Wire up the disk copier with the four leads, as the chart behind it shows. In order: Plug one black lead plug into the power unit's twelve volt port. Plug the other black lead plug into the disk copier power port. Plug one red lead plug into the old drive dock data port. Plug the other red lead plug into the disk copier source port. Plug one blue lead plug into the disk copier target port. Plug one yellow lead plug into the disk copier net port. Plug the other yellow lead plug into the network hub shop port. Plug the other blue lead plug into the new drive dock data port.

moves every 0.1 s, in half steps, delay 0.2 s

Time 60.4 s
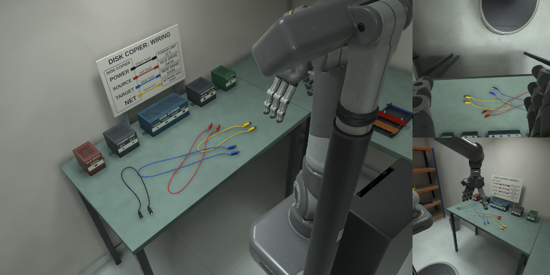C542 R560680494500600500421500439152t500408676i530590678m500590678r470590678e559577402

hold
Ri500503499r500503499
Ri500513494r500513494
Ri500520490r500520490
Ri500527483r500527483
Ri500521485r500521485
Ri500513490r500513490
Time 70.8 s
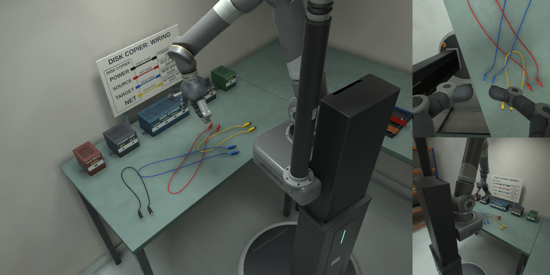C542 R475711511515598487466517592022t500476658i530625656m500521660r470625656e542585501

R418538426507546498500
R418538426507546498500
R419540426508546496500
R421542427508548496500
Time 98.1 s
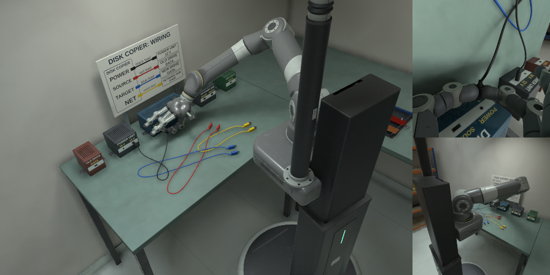C542 R429757555438569462449428453004t500484658i530594677m500511661r470594676e557660570

Rt500508495i500498500m500486492r500498501
Rt500506496i500499500m500489494
Rr500499500
Ri500501500r500501500
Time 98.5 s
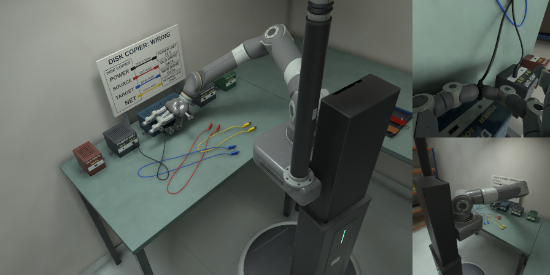C542 R428757556437567461450426455004t500484658i530592677m500511661r470593677e557662570

Ri500501500
R499500502501502503500
R494498506505504504500
R490496509507506504500
R491496508
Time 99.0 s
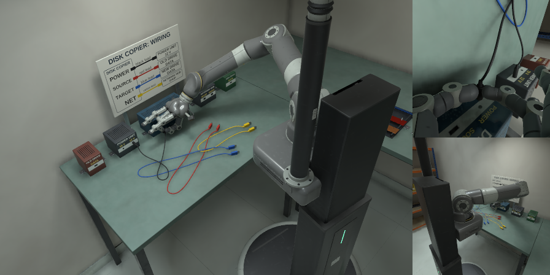C542 R428757556436567462450426455004t500483658i530594677m500511661r470594677e557662570

R496500507
R496500507
R496500505
R495498503
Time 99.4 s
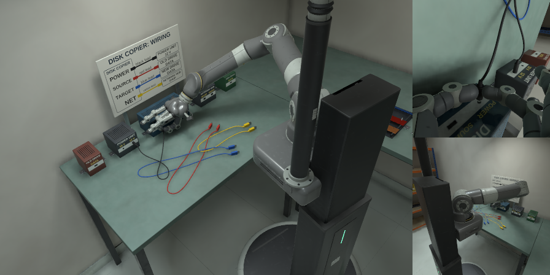C542 R426757558434567465450427454004t500483658i530594677m500511661r470594677e557662570

R496500505
R496500507
R496498507t500508496i500501499m500487492
R496498507t500509495m500485491
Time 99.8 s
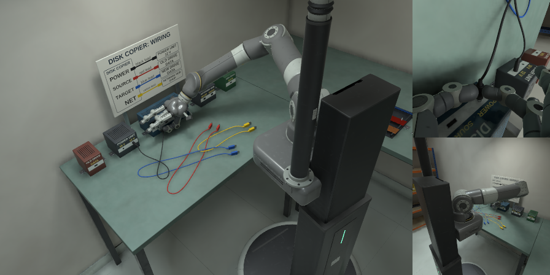C542 R425757559434567465450427454004t500484658i530594677m500511661r470594677e556662570

R496498507t500510494m500483489
R495500509t500512494m500481488
Rt500513492m500479486
R495498509
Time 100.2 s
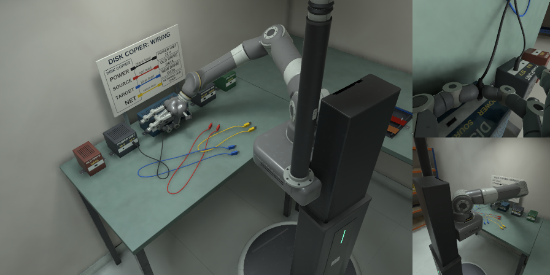C542 R425757559434567465450427454004t500483658i530595676m500511661r470594677e556663570

Rt500513492m500478485
hold
hold
R499500504t500509494m500484490
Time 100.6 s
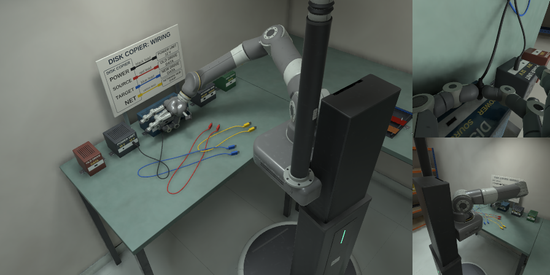C542 R425757559434567465450427454004t500484658i530595676m500511661r470594677e555663570

R500500500t500503499m500495498
Rt500499500m500501500
R500500500t500497500m500502500
R504502495501502503500t500496500m500504500
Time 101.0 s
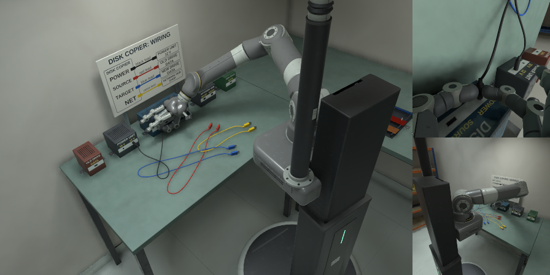C542 R425757559434567465450427454005t500483658i530595676m500511661r470594677e556662570

R506504487503504503500t500494500i500509496m500508500r500509496
R507504485505506504500t500497500i500516491r500517491
R506502487507508504500i500517490m500504499r500518489
R508502488506508506500i500516490r500515490
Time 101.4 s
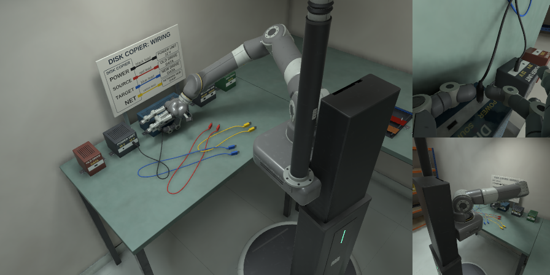C542 R426758557432566469450427453016t500479658i530603672m500518661r470603673e557661570

R508502488504506506500i500512492r500513490
R505502491503504503500i500510492r500510492
Rt500505500i500507494m500496500r500507494
Rm500495500
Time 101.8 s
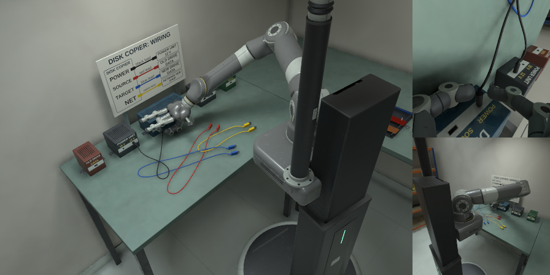C542 R427758555428564475451427453018t500478658i530620661m500519660r470621660e560659570

Rt500505499m500495500r500502498
Rt500504500m500495500
Rt500503500m500495500
Rt500504500m500495500
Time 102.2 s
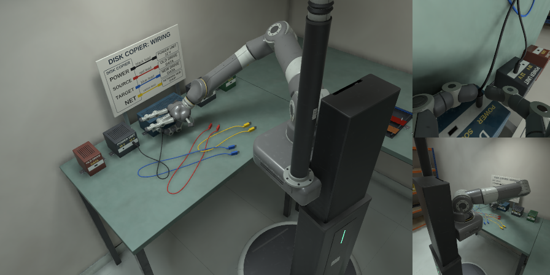C542 R427758555428564475451427453007t500483658i530624657m500514660r470624657e560659570

Rt500504500m500495500
Rt500500499m500495500
Rm500494499
Rm500493499
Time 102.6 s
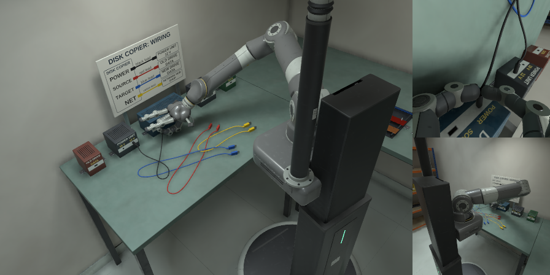C542 R427758555428564475451427453001t500486659i530625657m500510661r470624657e560659570

Rt500502499m500497498
Rt500505498i500497503m500495496r500497503
Rt500506498i500493506m500495496r500494505
Rm500494496r500493506
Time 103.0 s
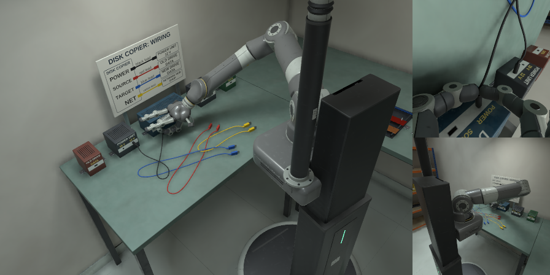C542 R427758555428564475451427453000t500485658i530624657m500508661r470624657e560659570

R497498503i500494504m500493496r500492506
R493496508t500505497i500493505m500492495r500492506
R492496512t500506497i500492506m500491495r500492506
R490494516i500492505r500492505
